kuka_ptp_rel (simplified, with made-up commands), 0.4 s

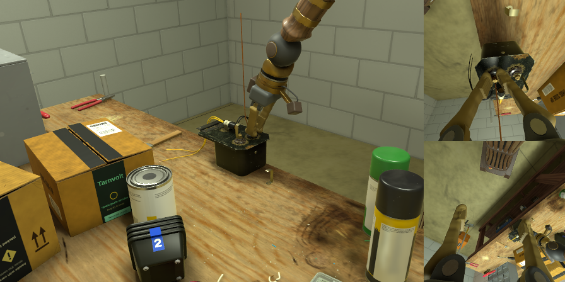R joints 130 11 80 98 128 84 -99, 362 22 379, 0 0 -100, 0 100 0, 100. L joints 120 29 16 93 -61 -18 19, 562 297 101, 34 -11 -94, 29 96 0, 10. Torso joints 460. Camera 322 1119 468, 36 -83 -42, -93 -37 -6

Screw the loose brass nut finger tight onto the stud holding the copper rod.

R: PTP_REL {A1 0.06, A2 -0.17, A3 0.03, A4 -0.05, A5 0.04, A6 0.00, A7 0.11}
L: PTP_REL {A1 -7.96, A2 8.30, A3 14.70, A4 -6.36, A5 4.83, A6 -12.18, A7 -33.20}
L: GRIP(6.9)
